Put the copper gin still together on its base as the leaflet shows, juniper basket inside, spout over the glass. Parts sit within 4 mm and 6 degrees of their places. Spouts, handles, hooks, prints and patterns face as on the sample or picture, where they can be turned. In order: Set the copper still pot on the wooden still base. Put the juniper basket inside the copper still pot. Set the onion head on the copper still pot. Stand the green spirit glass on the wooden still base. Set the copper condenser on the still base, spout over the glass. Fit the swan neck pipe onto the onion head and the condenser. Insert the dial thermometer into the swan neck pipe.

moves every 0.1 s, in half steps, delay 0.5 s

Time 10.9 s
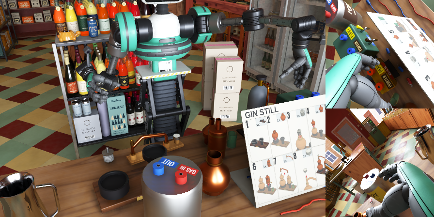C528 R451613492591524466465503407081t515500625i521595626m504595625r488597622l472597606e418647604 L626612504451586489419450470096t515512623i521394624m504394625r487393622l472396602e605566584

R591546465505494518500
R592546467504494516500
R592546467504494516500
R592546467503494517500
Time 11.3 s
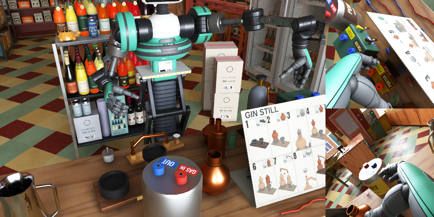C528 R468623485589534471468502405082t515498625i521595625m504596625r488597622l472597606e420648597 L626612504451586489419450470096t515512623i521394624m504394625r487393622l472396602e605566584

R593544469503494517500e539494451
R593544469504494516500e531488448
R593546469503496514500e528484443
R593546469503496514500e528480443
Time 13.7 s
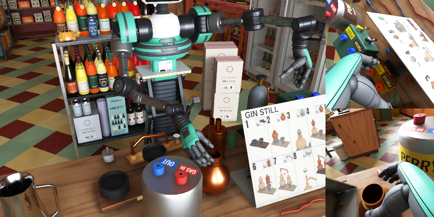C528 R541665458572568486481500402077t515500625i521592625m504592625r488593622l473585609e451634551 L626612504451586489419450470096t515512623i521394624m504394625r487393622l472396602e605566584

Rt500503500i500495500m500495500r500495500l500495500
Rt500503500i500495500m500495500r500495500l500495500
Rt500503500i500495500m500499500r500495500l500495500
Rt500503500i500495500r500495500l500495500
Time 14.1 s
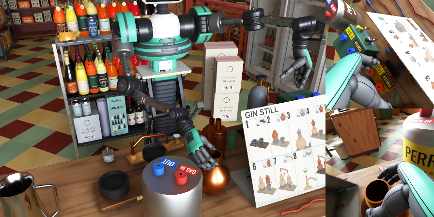C528 R544669457572568486481501402067t515503625i521586625m504586625r488587622l473577609e456633551 L626612504451586489419450470096t515512623i521394624m504394625r487393622l472396602e605566584

Rt500504500i500495500m500501500r500495500l500495500
Ri500495500r500495500l500495500
Rt499504500i500499500r500495500l500495500
Rt499501500m500499500r500497500l500504500
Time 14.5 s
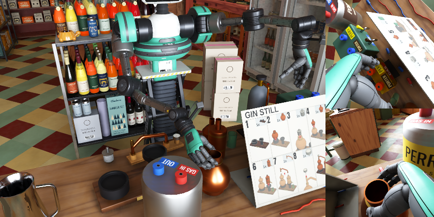C528 R543669457572568486481501402059t515507625i521579625m504581626r488581622l472571609e456633551 L626612504451586489419450470096t515512623i521394624m504394625r487393622l472396602e605566584

Rt500518498i500491498m500495499r500499500l500511500
Rt502534493i499481496m500490498
Rt504545486i499475493m500487497
Rt503543487m500487497r500493498
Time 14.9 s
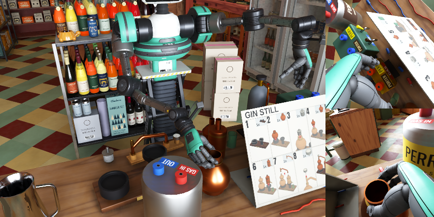C528 R543669457572568486481501402054t516510625i521575626m504582626r488574622l472564609e456633551 L626612504451586489419450470096t515512623i521394624m504394625r487393622l472396602e605566584

R498498501t504545485i499472492m500483496l500497500
R498488501
R497478499
R502468499
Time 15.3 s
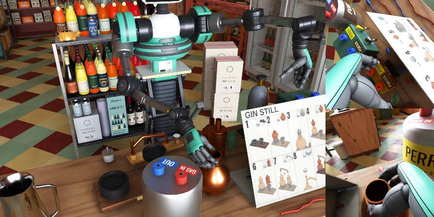C528 R544669457572568486481501402050t516513625i521575625m504581625r488573622l472574609e456633551 L626612504451586489419450470096t515512623i521394624m504394625r487393622l472396602e605566584

R502468499
R499476503
hold
hold
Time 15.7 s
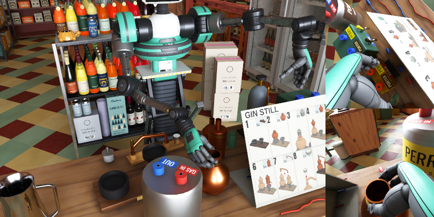C528 R543668457572568486481501402049t516513625i520574625m503581625r487571621l472572609e456633551 L626612504451586489419450470096t515512623i521394624m504394625r487393622l472396602e605566584

hold
R498486501t502545485r501495499
R492470502
R476444506500502500500e466496492
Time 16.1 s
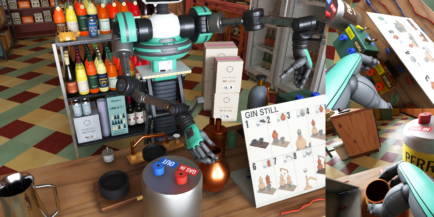C528 R543663457572568486481500402049t516513625i520574625m503581625r487571621l472571609e455633550 L626612504451586489419450470096t515512623i521394624m504394625r487393622l472396602e605566584

R457426510500506500500e449496492
R445416512500506500500e447498495
R435416511500506500500e446498498
R430418507500506500500e446496498
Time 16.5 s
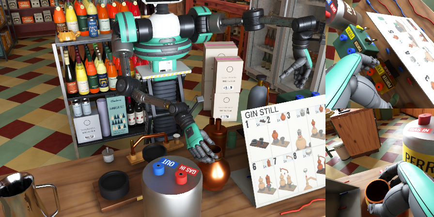C528 R543662457572568486481501402049t516513625i520574625m503581625r487571621l472571609e455633550 L626612504451586489419450470096t515512623i521394624m504394625r487393622l472396602e605566584

R428422506500506500500e446492498
R422428505500506500500e446488498
R416432501500508500500e444486499
R412438499500508500500e444484502
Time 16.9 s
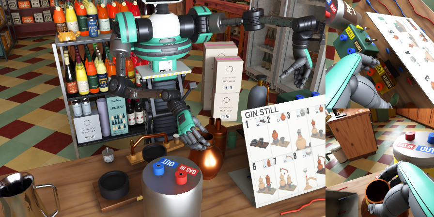C528 R534647459571568484477500403049t515513625i520574625m503581625r487572621l472571609e446632549 L626612504451586489419450470096t515512623i521394624m504394625r487393622l472396602e605566584

R407446497500506500500
R403456495500506500500
R399468492501508502500
R398480490500508500500
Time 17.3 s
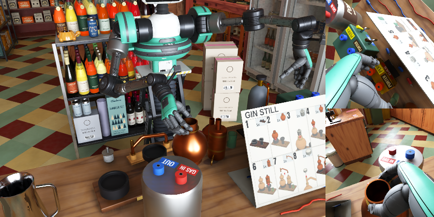C528 R518632460570568480472500404049t515513625i520574625m503581625r487572621l472571609e435631549 L626612504451586489419450470096t515512623i521394624m504394625r487393622l472396602e605566584

R397496489500506500500
R397512489500506500500
R400524489500506500500e442488535
R406538491501506502500
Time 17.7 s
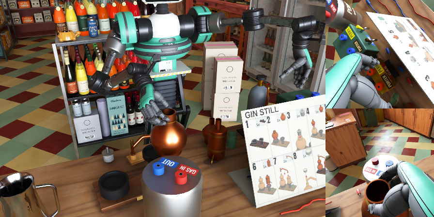C528 R498622459569568476467500406049t515513625i520574625m503581625r487572621l472571609e422628550 L626612504451586489419450470096t515512623i521394624m504394625r487393622l472396602e605565584

R412548490
R417556491498504501500
R423564493498506501500
R431568495
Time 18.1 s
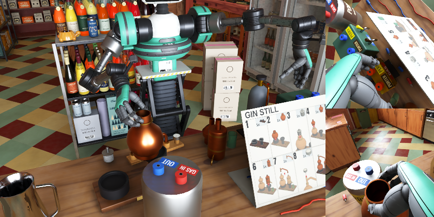C528 R476622456568568473462500407049t515513625i520574625m503581625r487572621l472571609e410626556 L626612504451586489419450470096t515512623i521394624m504394625r487393622l472396602e605566584

R441566496500504500500
R459552500500504500500
R476534502500504500500
R489514501
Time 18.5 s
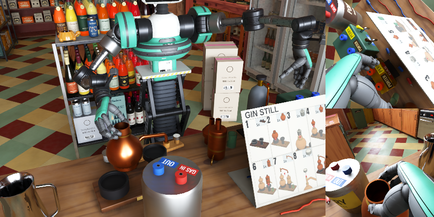C528 R458634453567568470459500409049t515513625i520574625m503581625r487572621l472571609e401624564 L626612504451586489419450470096t515512623i521394624m504394625r487393622l472396602e605566584

hold
hold
hold
hold
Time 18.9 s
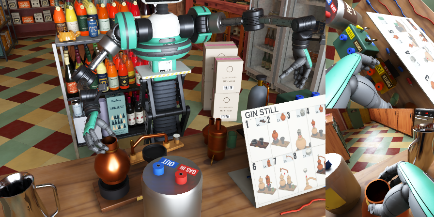C528 R447647452566568468457500410049t515513625i520574625m503581625r487572621l472571609e398626570 L626612504451586489419450470096t515512623i521394624m504394625r487393622l472396602e605566584

hold
R499494503
hold
hold
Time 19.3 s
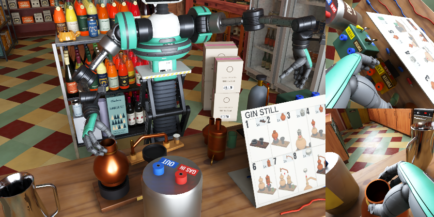C528 R446649452565568468456500410049t515513625i520574625m503581625r487572621l472571609e398626570 L626612504451586489419450470096t515512623i521394624m504394625r487393622l472396602e605566584

hold
R501502502
R501510502503500501500
R501520502
R500528500500502500500t501535491i500479495m501488498r501496500
